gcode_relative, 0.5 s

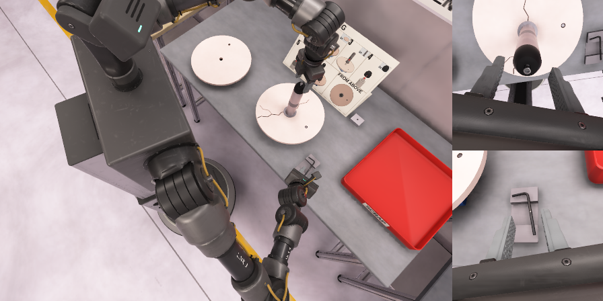R 498 -280 95, 68 33 -65, 44 -90 0, 36. L 581 3 291, -1 0 -100, -12 -99 0, 60. Base. Camera 124 -399 1086, 11 33 -94, 91 -41 -3

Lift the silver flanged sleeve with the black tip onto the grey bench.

T2 G91 G1 X-0.3 Y0.1 Z-27.8 A0.0 B-0.5 C1.1 S59.9
